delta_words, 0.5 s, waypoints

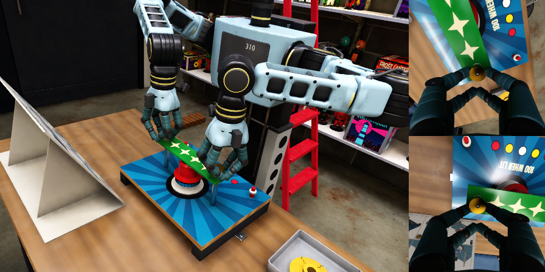R -76 370 643, -1 100 -1, 79 0 -61, 18, tips 17 -15 131, 19 19 131, -19 5 127, -19 -5 127. L 75 370 506, 1 100 1, 93 -1 36, 19, tips 19 19 131, 19 -16 130, -19 -6 127, -19 5 127. Base. Camera 534, 5 49 87, 99 -10 0

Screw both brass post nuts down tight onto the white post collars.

R right 4 up 1 away 3 tipaway 1 ccw 1 close 15t502518491i501471485m500485492r500515491 L left 4 up 1 near 2 cw 13 close 15t499482493i500524489m500512493r500488493 B500500500
